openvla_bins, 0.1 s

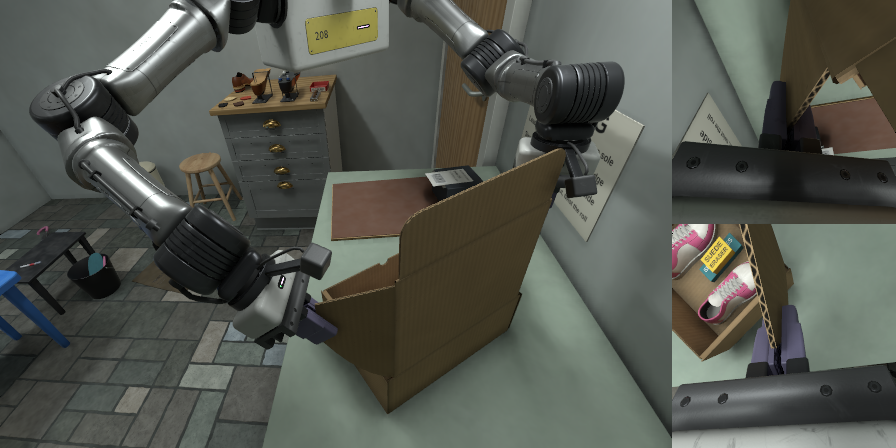R -19 132 406, 71 61 36, -11 60 -79, 3. L 325 -29 515, 10 80 59, -91 -17 38, 3. Base. Camera 564, -9 -79 -60

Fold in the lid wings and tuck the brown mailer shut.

128 128 129 130 130 128 1 127 128 128 128 126 127 0 128 128 128
